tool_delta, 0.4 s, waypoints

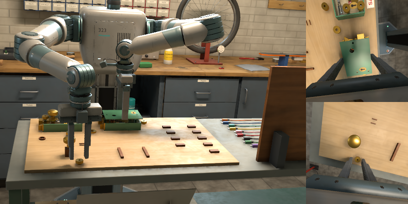R -198 555 1226, 0 100 0, 94 0 34, 36. L -87 527 1609, 0 100 0, -24 0 97, 110. Base. Camera 1481, 2 28 96, 100 -7 0

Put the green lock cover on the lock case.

R500500500 L505504505500500500489 B500500500
